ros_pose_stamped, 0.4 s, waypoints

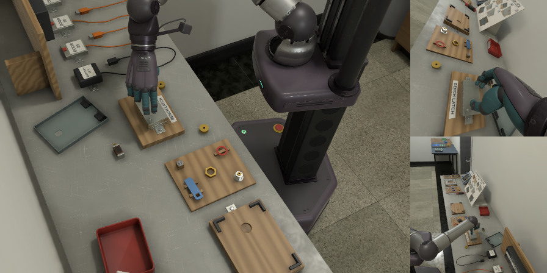R 484 178 76, 0 0 -100, 13 99 0, 39, tips 15 22 124, 24 76 125, 6 75 125, -10 40 65, -21 39 59. Base. Camera 526 983 1013, -14 -58 -80, -99 16 6
pose: {position: {x: 0.4843, y: 0.1782, z: 0.0758}, orientation: {x: -0.067, y: -0.998, z: 0.001, w: 0.001}}
gripper: {position: 0.0388}
thumb: {thumb_x: 0.0153, thumb_y: 0.0216, thumb_z: 0.1240}
index: {index_x: 0.0236, index_y: 0.0756, index_z: 0.1251}
middle: {middle_x: 0.0062, middle_y: 0.0753, middle_z: 0.1247}
ring: {ring_x: -0.0098, ring_y: 0.0405, ring_z: 0.0649}
little: {little_x: -0.0213, little_y: 0.0393, little_z: 0.0585}
base: {forward: 0.0000, left: 0.0000, turn_left: 0.000}

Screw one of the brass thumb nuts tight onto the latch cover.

pose: {position: {x: 0.4370, y: 0.1982, z: 0.0832}, orientation: {x: 0.393, y: -0.920, z: -0.001, w: 0.001}}
gripper: {position: 0.0323}
thumb: {thumb_x: 0.0152, thumb_y: 0.0223, thumb_z: 0.1242}
index: {index_x: 0.0236, index_y: 0.0716, index_z: 0.1251}
middle: {middle_x: 0.0062, middle_y: 0.0713, middle_z: 0.1247}
ring: {ring_x: -0.0093, ring_y: 0.0400, ring_z: 0.0660}
little: {little_x: -0.0210, little_y: 0.0385, little_z: 0.0595}
